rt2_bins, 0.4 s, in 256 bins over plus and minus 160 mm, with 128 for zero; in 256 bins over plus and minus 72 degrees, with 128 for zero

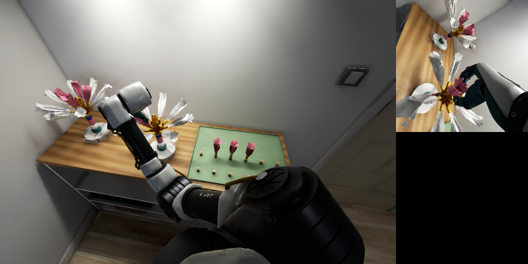R 574 -266 1108, 12 -36 -93, 99 10 9, 43, tips 15 17 124, 24 76 126, 7 76 125, -10 40 65, -21 39 59. Base. Head -46 46. Camera 49 -61 1552, 48 -50 -72, -72 -70 0

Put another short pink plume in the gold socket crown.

0 120 130 153 130 129 134 140 128 128 128 128 128 128 128 128 128 128 128 128 128 128 128 128 128 128 128 128
